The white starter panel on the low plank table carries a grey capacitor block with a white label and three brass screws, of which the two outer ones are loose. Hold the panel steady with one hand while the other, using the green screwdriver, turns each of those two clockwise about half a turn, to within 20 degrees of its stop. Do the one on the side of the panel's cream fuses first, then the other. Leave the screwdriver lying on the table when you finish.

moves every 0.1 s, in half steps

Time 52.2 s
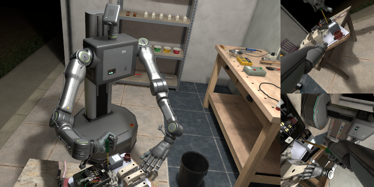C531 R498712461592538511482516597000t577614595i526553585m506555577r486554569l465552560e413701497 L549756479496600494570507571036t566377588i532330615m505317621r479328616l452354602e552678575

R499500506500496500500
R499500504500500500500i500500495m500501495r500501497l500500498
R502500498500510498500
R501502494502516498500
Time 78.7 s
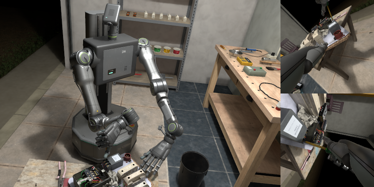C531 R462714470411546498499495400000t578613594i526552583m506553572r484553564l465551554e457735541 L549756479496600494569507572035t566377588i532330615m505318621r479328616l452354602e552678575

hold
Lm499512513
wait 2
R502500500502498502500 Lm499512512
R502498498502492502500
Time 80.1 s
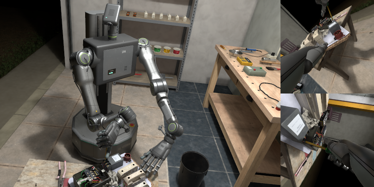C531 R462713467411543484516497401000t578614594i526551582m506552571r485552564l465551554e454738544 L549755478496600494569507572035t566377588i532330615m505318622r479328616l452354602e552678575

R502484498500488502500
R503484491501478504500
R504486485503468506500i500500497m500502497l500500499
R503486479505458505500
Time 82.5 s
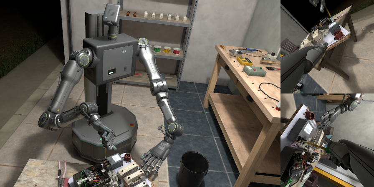C531 R478708448500549413599511506000t578614595i527551582m506552571r485552563l466551554e387719517 L549755479496600494569507572035t566377588i532330615m505318622r479328616l452354602e552678575

R521498503502450500500
R521498503502450498500 Lm499510511
R521498503502450498500
R521498504502450498500
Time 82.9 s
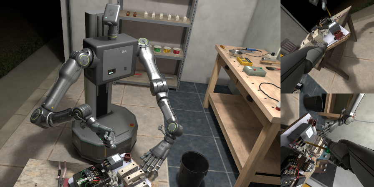C531 R482708448524550417594511533000t578614595i527551582m506552571r485552563l466551554e379712514 L549756479496600494569507572036t566377588i532330615m505317621r479328616l452354602e552678575

R521498506502450498500
R520498509500450498500 Lm498511511
R520498511500450500500
R518496511500450500500
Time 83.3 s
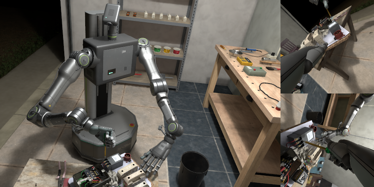C531 R487708450546550426581511558000t578614595i527551582m506552571r485552563l466551554e377707512 L549756479496600494569507572036t566377588i532330615m505317622r479328616l452354602e552678575

R518498513502450500500 Lm498510509
R517498515502450500500
R517498517502450500500 Lm498510510
R516498520500450500500
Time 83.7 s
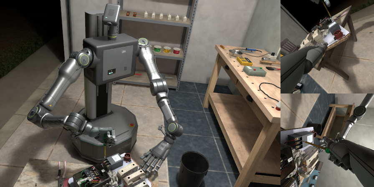C531 R490708452562550440565511576000t578614595i527551582m506552571r485552563l466551554e380705508 L549756479496600494569507572036t566377588i532330615m505317621r479328616l452354602e552678575

R516496520500450500500 Lm498511511
R514498520500448500500
R514498520500450500500
R512498522500450500500
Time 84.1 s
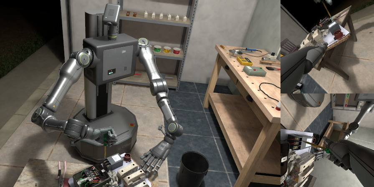C531 R493708457578550462538511592000t578614595i527551582m506552571r485552563l466551554e387704504 L549756479496600494570507572036t566377588i532330615m505318621r479328616l452354602e552678575

R510498523500450500500
R508498525502450500500 Lm499511511
R506498523500450502500
R504500524500452502500 Lm499511512
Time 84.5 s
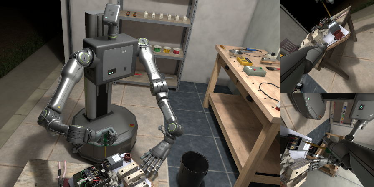C531 R495708461586549485511510599000t578614595i527551582m506552571r485552563l466551554e397703501 L549756479496600494570507571035t566377588i532330615m505318621r479328616l452354602e552678575

R504500522500456502500
R501500520500460502500
R501498516500468502500
R500498512500476502500 Lm498511511
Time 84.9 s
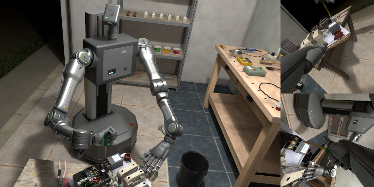C531 R495708465587549504490510599000t578614595i527551582m506552571r485552563l466551554e407701498 L549756478496600494570507572036t566377588i532330615m506317621r479328616l452354602e552678575

hold
hold
hold
hold
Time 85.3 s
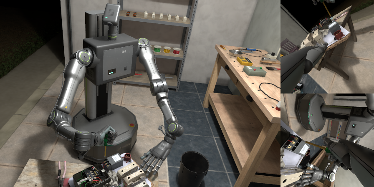C531 R495708466586549511482510598000t578614595i527551582m506552571r485552563l466551554e410701497 L549756478496600494570507571035t566377588i532330615m506318622r479328616l452354602e552678575

R500492502 L496496515e494516503
R500484502 L499484516e496536511
R500474502 L503470520m498510510e499558520
R500468502 L512458524
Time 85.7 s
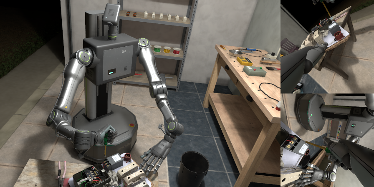C531 R495706466586550511482510598000t578613595i527551582m506552571r485552563l466551554e410700497 L549753479497600496570505572032t566377588i532330615m504324629r479328616l452354602e552684577

R500464502 L519450529
R500460502 L528436536m501495495
R500458502 L540428544502500500500m501491491
R500462502 L549428548m501491491
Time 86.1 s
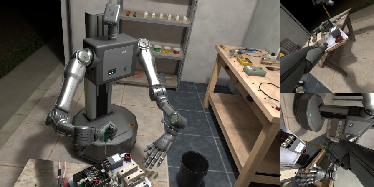C531 R495700466586550511482510598000t578613595i527551582m506552571r485552563l466551554e410697495 L554743485498600497569504572034t566377588i532330615m504320625r479328616l452354602e553694582

R501468504 L549436550
R500478502 L540450542m501498498
L532462533
L520476521
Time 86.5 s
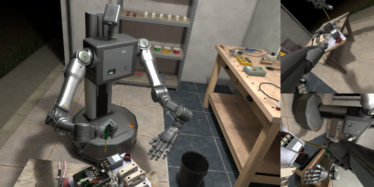C531 R495697466586550511482510598000t578613595i527551582m506552571r485552563l466551554e410695494 L560736491498600497569504572036t566377588i532330615m505317621r479328616l452354602e558698586

hold
hold
hold
R499498504
hold
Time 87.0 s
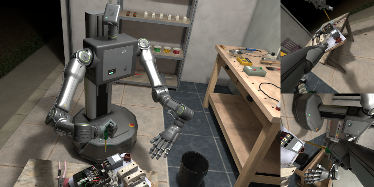C531 R495697466586550511482510598000t578613595i527551582m506552571r485552563l466551554e410695494 L561735492498600497569504572036t566377588i532330615m505317621r479328616l452354602e559698587

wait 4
L501498504
R500496502
hold
hold
hold
L500496502t501500500i500500501
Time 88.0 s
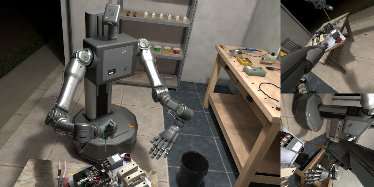C531 R495697466586550511482510598000t578613595i527551582m506552571r485552563l466551554e410695494 L561735492498600497569503572036t566377588i532330615m505317621r479328616l452354602e559698587

Lt517514508i499508509m500505505r500504504
Lt527545529i499517518m501516514r502538524l502514512
Lt511579548i497534526m502540524r506596517l510559522
Lt465602552i498534522m502545521r508614469l520592493
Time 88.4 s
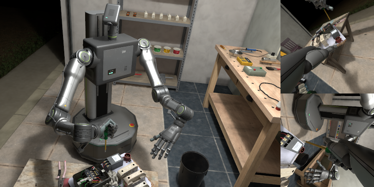C531 R495697466586550511482510598000t578613595i527551582m506552571r485552563l466551554e410695494 L562735492498600497569503572058t592418616i530348633m506337637r482374641l456376618e559698587

Lt430593532m501539512r507580442l518578459
Lt444557511i499514507r503527452l521534450
Lt467528497r501503482l507505474
Lt487510497r500500493
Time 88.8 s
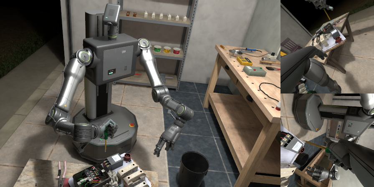C531 R495697466586550511482510598000t578613595i527551582m506552571r485552563l466551554e410695494 L562735492498600497569503572114t525508648i528374648m507375649r488453584l474454574e559698587

Lt493500500i500507502m500503500r500500495l500500497
L503496504499494504500t497494501i500510501m500506500
L505492505499488508500t499490501i500512501m500509500
L510488509498478514500t500489500i500511500m500510500
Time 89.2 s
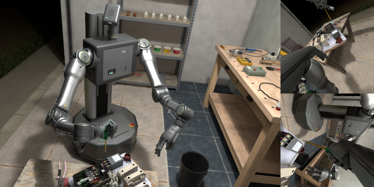C531 R495697466586550511482510598000t578613595i527551582m506552571r485552563l466551554e410695494 L562734492496600497568505574104t518505648i528386650m507381649r488453579l474454571e559699588

L512482510497470519500t500490500i500510500m500511500
L515480514496464523500t500490500i500510500m500511500
L517478515494460525500t500490500i500510500m500511500
L519476517495460529500t500490500i500510500m500510500
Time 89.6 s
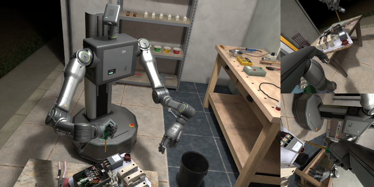C531 R495697466586550511482510598000t578613595i527551582m506552571r485552563l466551554e410695494 L563732493486599494552513584078t518492648i528399650m507395649r488453579l474454571e561704592

L518474521495460531500t500490500i500511500m500510500
L518472523495460531500t500491500i500511500m500511500
L517472526495462531500t500491500i500511500m500511500
L519472527496462533500t500491500i500511500m500511500
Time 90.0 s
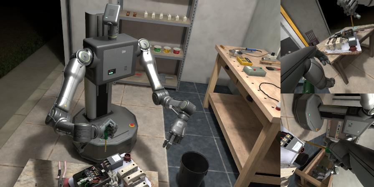C531 R495697466586550511482510598000t578613595i527551582m506552571r485552563l466551554e410695494 L566727496471595486529522593052t518481648i528413650m507409649r488453579l474454571e563712599

L519472529496464533500t500490500i500511500m500511500
L518472531496464535500t500490500i500506500m500511500
R500494502 L516472534494466536500t500489500i500505500m500505500
R503482504 L516472536494466538500t500495500m500505500
